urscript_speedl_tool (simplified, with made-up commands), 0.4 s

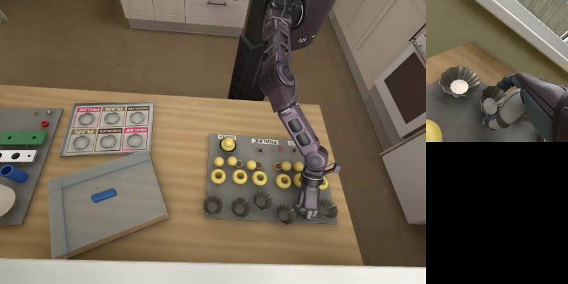R 378 733 162, 13 99 -6, -13 -5 -99, 55, tips 12 6 104, 20 74 105, 5 72 105, -8 34 54, -18 33 49. Base. Camera 770, 6 87 48, 100 -7 0

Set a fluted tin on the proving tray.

speedl(in_tool([-0.015, -0.008, -0.176, -0.02, -0.01, 0.16]), a=5)
rq_move(131)
set_thumb([0.000, 0.000, 0.000])
set_index([-0.002, -0.006, 0.000])
set_middle([0.000, -0.003, 0.000])
set_ring([0.000, 0.000, -0.003])
set_little([-0.001, 0.000, -0.005])
set_base([0.000, 0.000, 0.000])
